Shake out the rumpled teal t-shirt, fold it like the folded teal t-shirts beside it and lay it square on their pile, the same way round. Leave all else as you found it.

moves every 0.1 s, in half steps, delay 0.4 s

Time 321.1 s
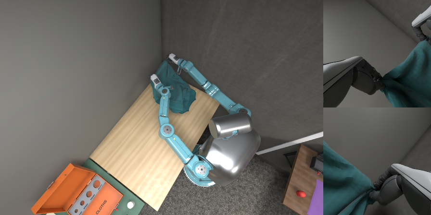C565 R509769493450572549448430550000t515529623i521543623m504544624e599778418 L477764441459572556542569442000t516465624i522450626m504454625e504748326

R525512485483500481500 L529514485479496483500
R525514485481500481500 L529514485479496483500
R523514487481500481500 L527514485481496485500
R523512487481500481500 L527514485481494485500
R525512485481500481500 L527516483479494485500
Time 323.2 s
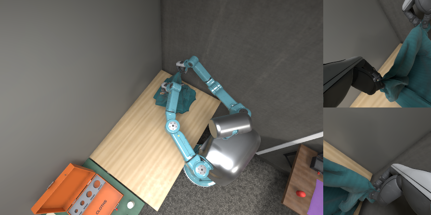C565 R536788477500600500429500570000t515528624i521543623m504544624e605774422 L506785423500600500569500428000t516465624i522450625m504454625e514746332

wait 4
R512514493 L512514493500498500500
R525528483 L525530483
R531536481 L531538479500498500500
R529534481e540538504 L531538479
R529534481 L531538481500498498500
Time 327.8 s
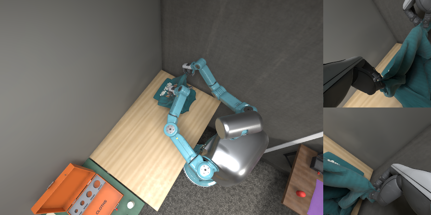C565 R549784469500600500428500570000t515528624i521543623m504544624e612777413 L519782414500600500571500429000t516465624i522451625m504454625e513748328

R500472502e504454492 L500472502e526482499
R498486500e502470492 L500486500e524496501
R500498500e500490496 L498498500e514508501
hold
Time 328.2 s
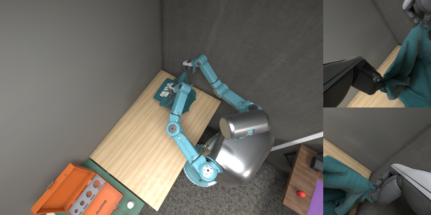C565 R549776469500600500429500570000t515528624i521543623m504544624e612766412 L519773414500600500571500429000t516465624i522451625m504454625e518743327

hold
hold
L502496498498500500500
hold
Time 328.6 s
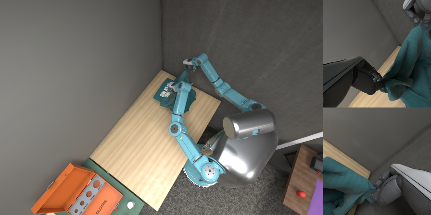C565 R549773469500600500429500570000t515528624i521543623m504544624e613760410 L519771414500600500571500429000t516465624i522451625m504454625e522742327

R500494500 L500496500500500500500
R500484500e500482500 L500484500e510496500
R500468498e500464498 L500468500e520486501
R500454498e500450496 L502456498e524472501
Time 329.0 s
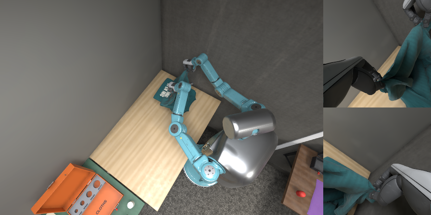C565 R549773469500600500429500570000t515528624i521543623m504544624e613760410 L519771414500600499571499429000t516465624i522451625m504454625e523742327

R500448498e498444496 L502448498e522462501
R500450500e498446496 L500450500e520458501
R500456500e500450496 L500456500e518460499
R500460500e500452494 L500460500e516462499
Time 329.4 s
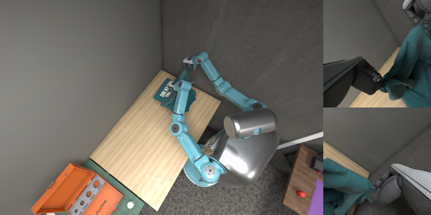C565 R549768469500600500429500570000t515528624i521543623m504544624e613756410 L519766414500600500571500429000t516465624i522451625m504454625e525740328

R500460500e500452494 L500460500e516460499
R500460500e502452494 L500460500e514460499
R500460500e502454496 L500460500e514460499
R500460500e500454496 L500462500e514460499
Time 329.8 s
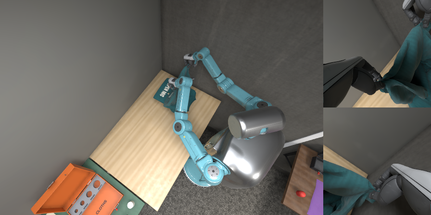C565 R549758469500600500429500570000t515528624i521543623m504544624e613745409 L519755414500600500571500429000t516465624i522451625m504454625e529732328

R500462500e500454496 L500462500e514460499
R500460500e500452496 L500462500e514460499
R500464500e500454494 L500464500e516462501
R500472502e500460494 L500472500e516466499
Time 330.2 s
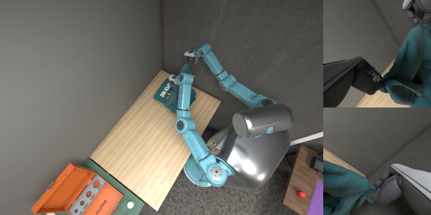C565 R549749469500600500429500570000t515528624i521543623m504544624e613734408 L519747414500600500571500429000t516465624i522451625m504454625e532723327

L498486500e514484501
hold
L500502502
hold
